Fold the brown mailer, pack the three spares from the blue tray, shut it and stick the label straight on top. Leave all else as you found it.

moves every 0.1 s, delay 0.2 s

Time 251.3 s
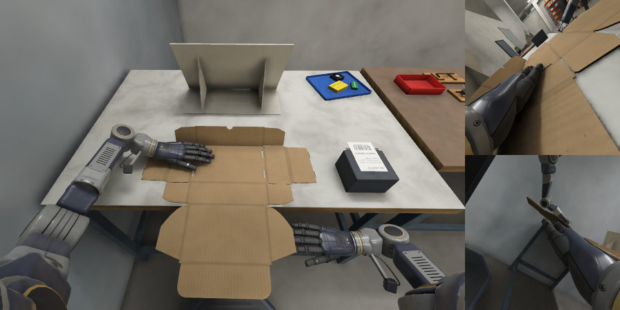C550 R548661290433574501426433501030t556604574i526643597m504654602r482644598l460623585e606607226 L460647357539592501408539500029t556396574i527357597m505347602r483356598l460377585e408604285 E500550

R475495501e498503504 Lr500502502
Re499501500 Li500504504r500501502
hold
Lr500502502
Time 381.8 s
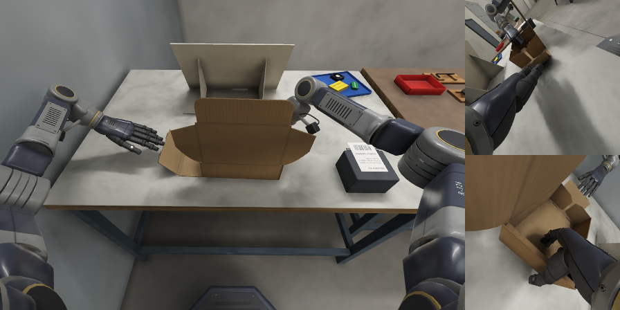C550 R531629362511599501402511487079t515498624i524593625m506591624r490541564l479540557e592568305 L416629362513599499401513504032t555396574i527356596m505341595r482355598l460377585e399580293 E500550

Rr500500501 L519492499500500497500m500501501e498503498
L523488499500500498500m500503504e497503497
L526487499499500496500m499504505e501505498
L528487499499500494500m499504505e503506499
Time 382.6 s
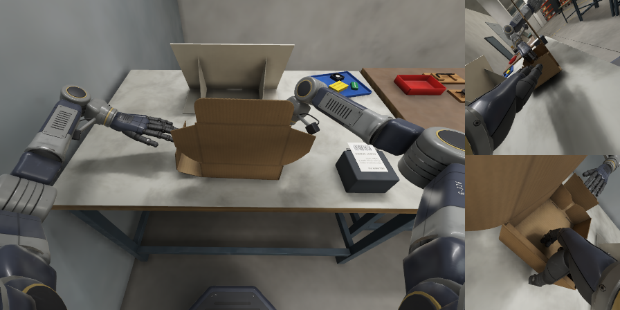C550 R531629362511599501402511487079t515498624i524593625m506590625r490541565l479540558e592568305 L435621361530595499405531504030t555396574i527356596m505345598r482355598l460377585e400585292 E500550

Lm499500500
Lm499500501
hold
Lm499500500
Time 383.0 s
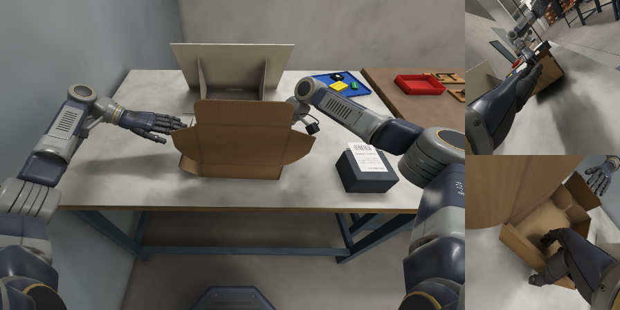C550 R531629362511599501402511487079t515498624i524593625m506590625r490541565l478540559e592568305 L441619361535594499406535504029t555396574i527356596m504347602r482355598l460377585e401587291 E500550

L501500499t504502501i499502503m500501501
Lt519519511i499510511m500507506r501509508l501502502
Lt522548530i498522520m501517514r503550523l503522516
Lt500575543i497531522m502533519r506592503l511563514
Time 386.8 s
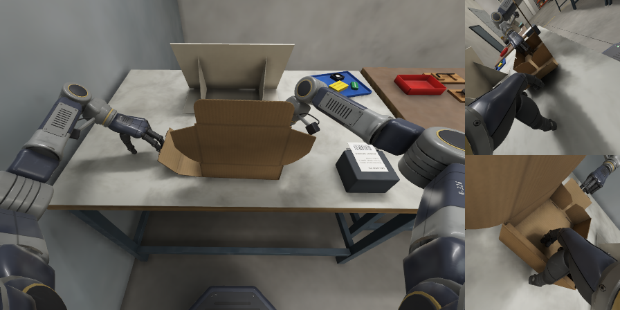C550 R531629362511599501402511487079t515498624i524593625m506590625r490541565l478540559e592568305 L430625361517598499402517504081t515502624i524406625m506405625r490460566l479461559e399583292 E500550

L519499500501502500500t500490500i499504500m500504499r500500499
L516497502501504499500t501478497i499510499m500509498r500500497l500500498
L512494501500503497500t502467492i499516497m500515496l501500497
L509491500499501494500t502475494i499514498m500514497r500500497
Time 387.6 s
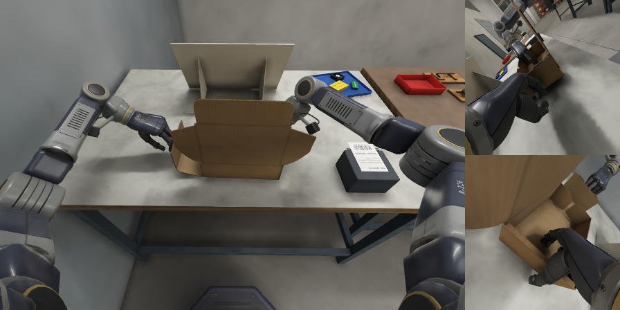C550 R531629362511599501402511487079t515498624i524593625m506590625r490541565l478540559e592567305 L445622361525597498404525508018t517463620i523430624m506431623r490460563l479461557e402586293 E500550

L516489499499500488500
L519489499499500489500
L521490498499500490500e505506500
L520492498499500491500m500498500e504505500
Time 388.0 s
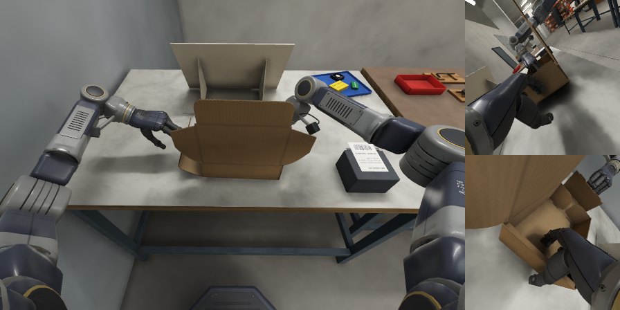C550 R531629362511599501402511487079t515498624i524593625m506590625r490541565l478540559e592567305 L451617361542591497410542507053t515487624i524420625m506416626r490460566l479461559e404589293 E500550

L512496499e504503500
Lm500499500
hold
L501500499500500500500m500500501
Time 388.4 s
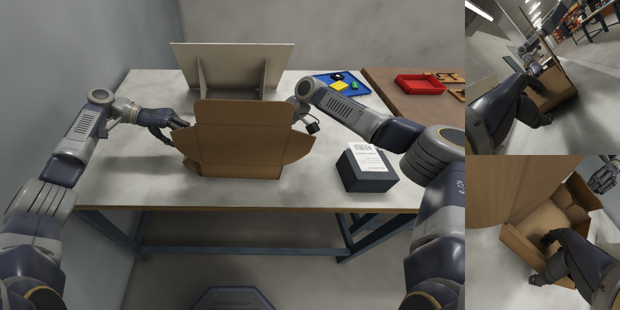C550 R531629362511599501402511487079t515498624i524593625m506590625r490541565l478540559e592567305 L459613361553585496415553507054t515487624i524420625m506417625r490460566l479461560e406592293 E500550

hold
hold
Lm500499500
L502500500500500500500t500495500i500504500m500504500
L511498500500502496500i500502500m500503499
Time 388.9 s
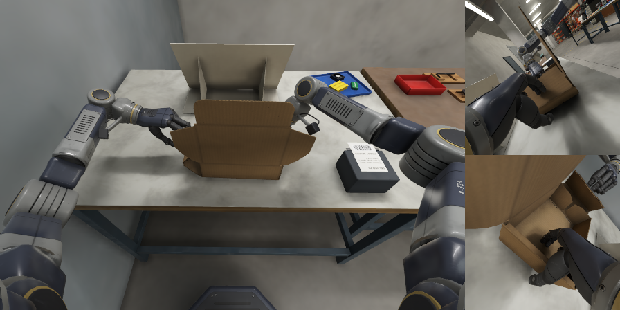C550 R531629362511599501402511487079t515498624i524593625m506590625r490541565l478540559e592567305 L459613361553585496416553507053t515487624i524420625m506419626r490460566l479461560e406592293 E500550

L522496501499504493500t501484498i499507499m500507498r500500498l500499498
L527497501499504492500t502474495i499513498m500512497r500500497l501500497
L527499501500502493500r500500497l501499497
L525501501500502495500t499511502i501495501m500496502r500500502l500500502
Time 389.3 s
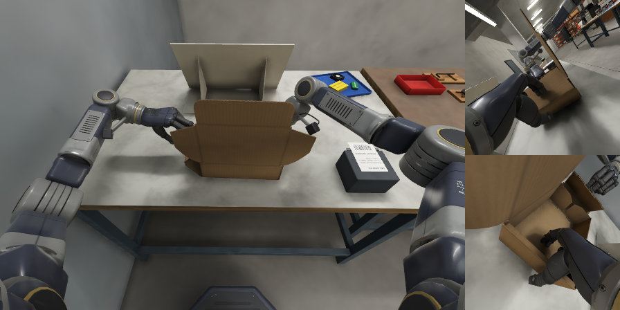C550 R531629362511599501402511487079t515498624i524593625m506590625r490541565l478540559e592567305 L464612361558581494419558509042t515481624i524424625m506424624r490460566l479461559e409592295 E500550

L522503500499502498500t498521504i501489502r500500502l500500502
L519504500500502501500t498523504i501487502
L515504500501502504500t500508500i500497500m500495501r500500501l500500501
L510503501501501507500t500501500e501492506
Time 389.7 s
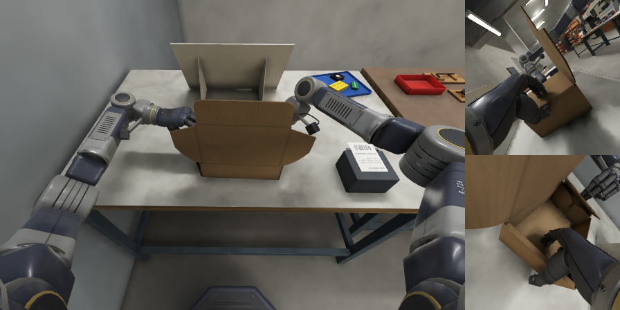C550 R531629362511599501402511487079t515498624i524593625m506590625r490541565l478540559e592567305 L476612361563577490424564511040t515480624i524424626m506426625r490460565l479461559e416594298 E500550

L506502501502500510500t500498500i500502500
L504503502502499511500i500501500
L505504503502498511500
L504503502501499507500
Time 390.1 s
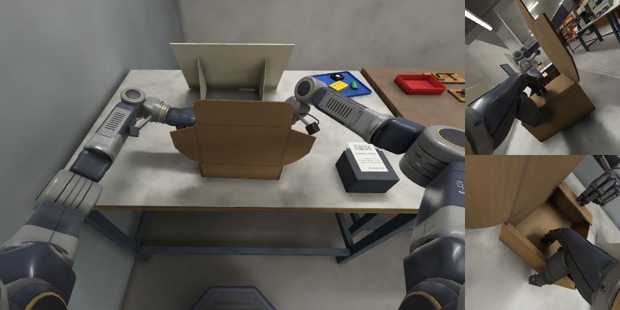C550 R531629362511599501402511487079t515498624i524593625m506590625r490541565l478540559e592567305 L479613361555583491418556514046t515484624i524423625m506422625r490460566l478461560e415592299 E500550

L501501500m500501501
hold
Lm500502501
Lt500499500
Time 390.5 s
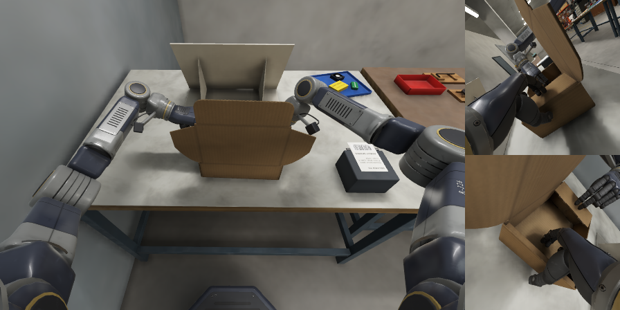C550 R531629362511599501402511487079t515498624i524593625m506590625r490541565l478540559e592567305 L480614362547588493413547513045t515483625i524424625m506422625r490460566l478461560e415590300 E500550

L500501500500500501500i500504500m500501500
L500503500501500506500i500505500m500501499
L501504500502500512500i500505500
L501504500502499514500t500492499i499503500m500505499
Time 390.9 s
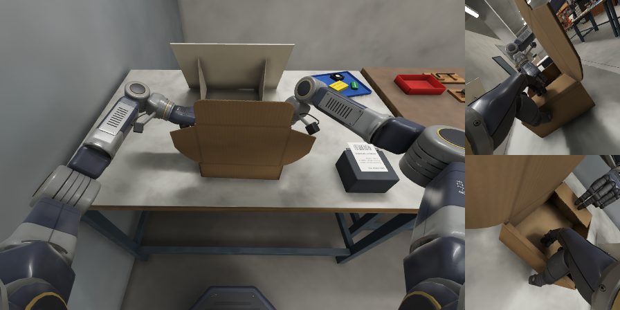C550 R531629362511599501402511487079t515498624i524593625m506590625r490541565l478540559e592567305 L480615362546588493413547513045t515483625i524424625m506422626r490460566l478461560e415590300 E500550

L501505500502500513500i499503499m500505499r500500498l500500499
L501505500502500513500t500492499i499503499m500505499l501500498
L502504500502500513500i500504499m500504499r500500497e500487506
L501505500502500514500i500504500
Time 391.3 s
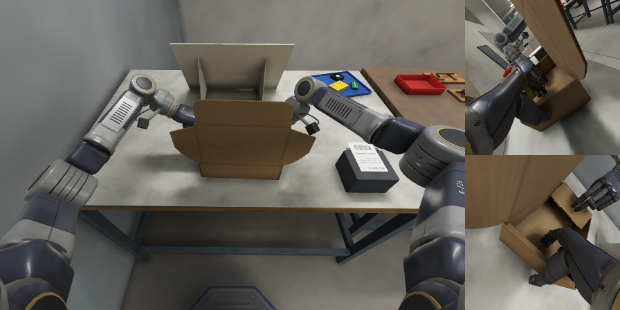C550 R531629362511599501402511487079t515498624i524593625m506590625r490541565l478540559e592567305 L480617363529596496405529514037t515478624i524427625m506426625r490460566l478461560e414587302 E500550

L500506500502500514500m500503500r500499499l500500499
L498507502502499512500t500496499i500503500m500503500
L495508503502498510500i500503500
L496507502502499510500t500496500i500504500m500503500
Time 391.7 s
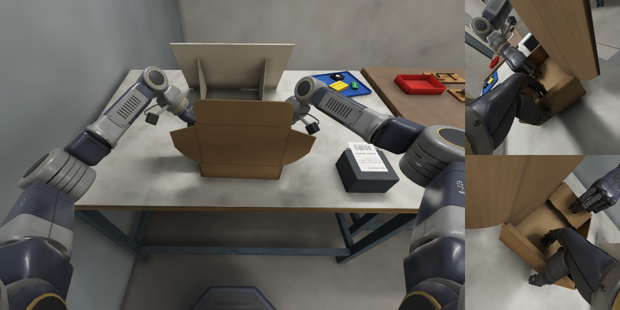C550 R531629362511599501402511487079t515498624i524593625m506590625r490541565l478540559e592567305 L479618363509600498401509515030t515475624i524430625m506430624r490460563l479461558e415581304 E500550

L498506500502499512500t500497500r500500499
L499505500502500512500
L498504500501500509500t500503501i500501500m500500501r500501502l500500502
Lr500500502
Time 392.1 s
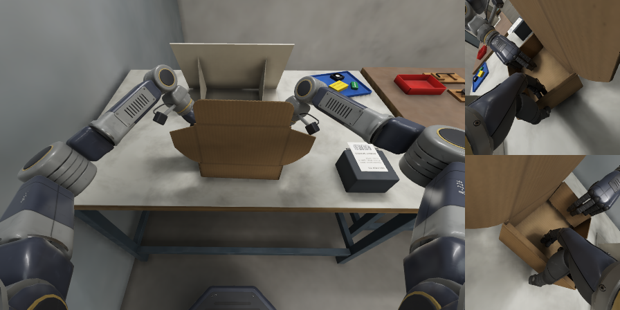C550 R531629362511599501402511487079t515498624i524593625m506591625r490541565l478540559e591567305 L478621364490599502401490513023t516470623i524432625m506432625r490459563l479461557e416577307 E500550

hold
R499500500500500500500 L499500500500500500500i499502500r500500502l500500501
hold
Rt500502500m500502500 Lm500501500
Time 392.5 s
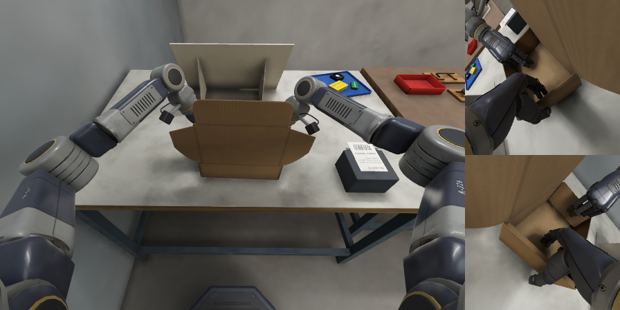C550 R531629362511599501402511487079t515498624i524594625m506591625r490541565l478540559e592567305 L477621364485599502402485513027t515473624i524431625m506431626r490459565l479461559e417577307 E500550

Li500502500
hold
Rm500503500r500500501
hold
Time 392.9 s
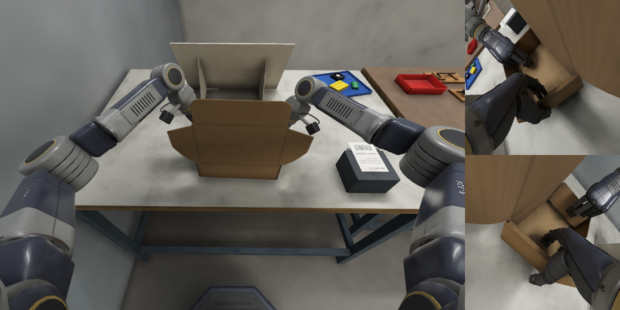C550 R531629362511599501401511487078t515500624i524594625m506592625r490541565l478540559e592567304 L478621363485599502402485513027t515474624i524432626m506432626r490460566l478461560e417576307 E500550

Rm501503501 L498502498500500501500i500502499
L497503498500500502500
L498502498
hold
Li500501500
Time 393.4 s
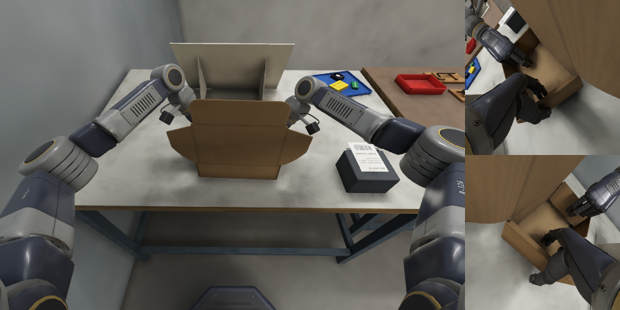C550 R531629362511599501401511487079t515500624i524594625m506594625r490541566l478540559e592567304 L477622363483599502402483513026t515474624i524433625m506432626r490460566l478461560e417577307 E500550

hold
Lt500495500i500499501m500506500
R500504499 L498500500
R500505499 L497500500500501499500t500498500m500502499
Rm500501501 L495500500500501496500t500494498i499505499m500505497r500500499l500500499
L494500500499500492500r500500498l501500498
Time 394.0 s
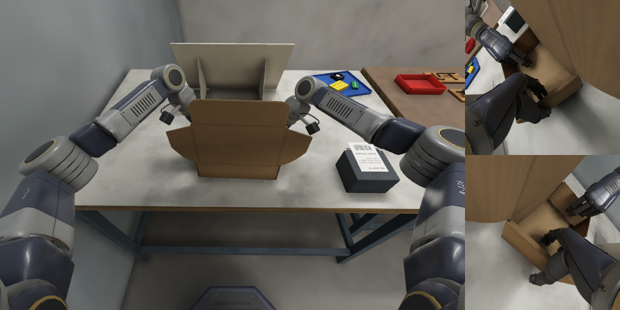C550 R531629362510599501401510487079t515500624i524594625m507594625r490541566l478540559e592567304 L477622363483599502402483513025t515472625i524432626m506433627r490460566l478461560e417577307 E500550

L493500500499499490500t500494498i500508498m500508497
L493499500499500489500t500495499r499500498
Rm499500501 L494499500498500489500t500494499i499508498m499508498l500499499
L495500500498500489500t501493498r500500498l500499499
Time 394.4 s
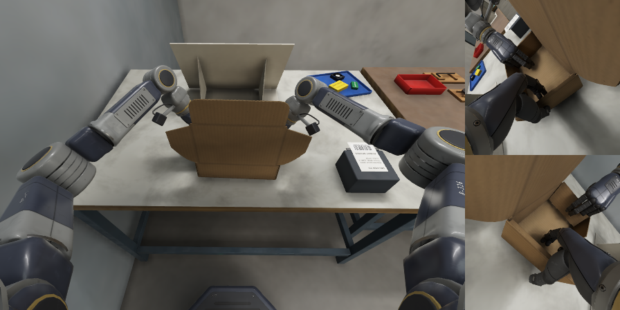C550 R530629362509600501401510487079t515500624i524594625m507594625r490541566l478540559e592567304 L475622363494600501401493513021t515469624i523432626m507433625r491460564l479461558e415580305 E500550

L495500500498500488500t501491498l500500499
Rm500497501 L496500501498499488500t501489497i500506498r500500499l500500499
L497500501498499489500t501489497i500507498m500506498r500500499l500500499
L497500500499500490500t501488497i499508498m500507497
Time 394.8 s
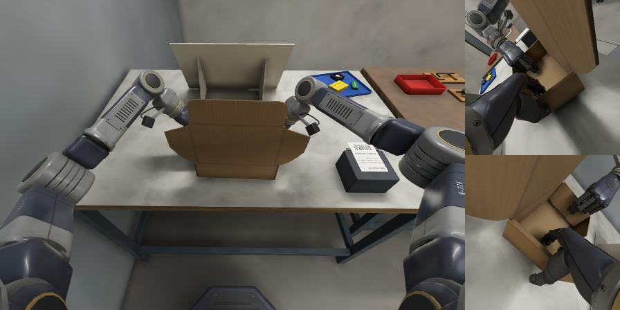C550 R530629362509600501401509487080t515500624i524594625m506596625r490541566l478540559e592568304 L475621363511599499402511514018t515469624i523435625m506436625r490459562l479460557e413584302 E500550

R502505499m500496501 L498500500499500493500t501487496r500500499l500500499
L499500500499500496500t501487496i499509498m500508497
Lt501486495i499510497
Rm501496501 Lt501485495m500509496r500500499l501500499
